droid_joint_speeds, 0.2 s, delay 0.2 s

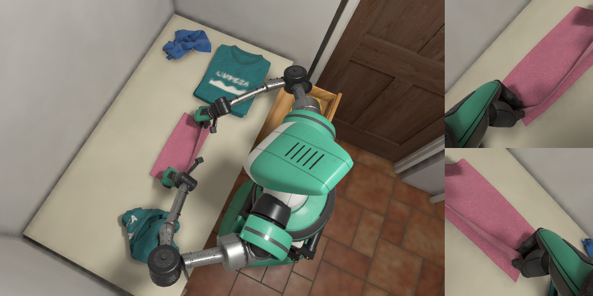R joints 54 61 -58 123 47 -70 46, 470 -176 827, -11 -1 -99, 97 21 -11, 0, tips 16 41 124, 22 49 125, 3 47 125, -13 47 121, -27 49 109. L joints 116 45 -125 124 51 -58 86, 455 105 828, -10 3 -99, -99 14 10, 0, tips 14 -44 124, 22 -52 126, 4 -46 125, -12 -47 122, -28 -49 109. Torso joints 214. Base. Camera 135 352 2187, 15 -32 -93, -89 -45 2

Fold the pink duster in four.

[0.00, -0.02, 0.00, -0.04, 0.00, 0.01, -0.02, 1.00, -0.010, -0.071, 0.043, 0.009, 0.060, 0.030, -0.004, 0.048, 0.015, -0.003, 0.030, 0.008, -0.007, 0.029, 0.003, -0.01, -0.01, 0.00, -0.04, 0.01, 0.02, -0.02, 1.00, -0.010, 0.074, 0.042, 0.006, -0.055, 0.025, -0.004, -0.047, 0.011, -0.002, -0.028, 0.003, -0.005, -0.026, 0.003, 0.000, 0.000, 0.000, 0.00]
